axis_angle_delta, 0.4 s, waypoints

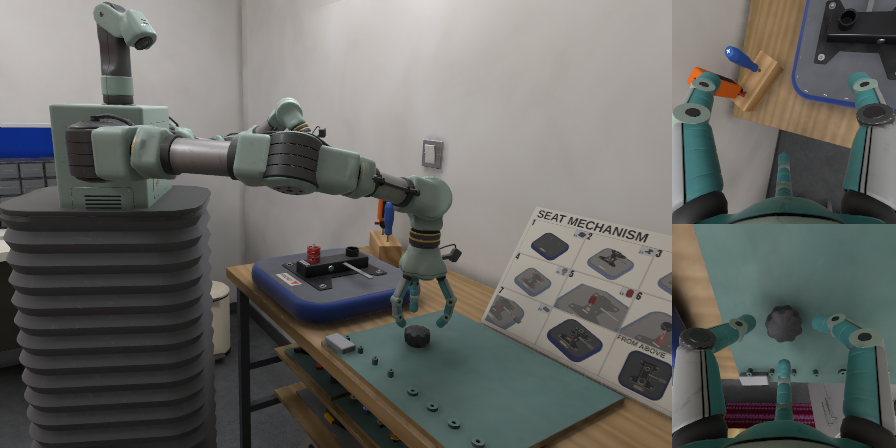R 647 -277 74, 0 0 -100, -9 -100 0, 72, tips 0 -44 147, 38 22 147, -38 22 147. L 535 305 266, 50 -31 -81, -51 -86 1, 142, tips 0 82 147, 71 -41 147, -71 -41 147. Base. Camera 338 -1137 479, 15 96 -24, 99 -15 3

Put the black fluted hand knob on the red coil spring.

right position: 0.1 0.0 -3.4; rotation: 0.03 -0.91 -0.42 0.1; thumb: 0.0 0.0 0.1; index: 0.0 0.0 0.0; middle: 0.0 0.0 0.0
left position: 0.0 0.0 0.0
base: 0.0 0.0 0.0
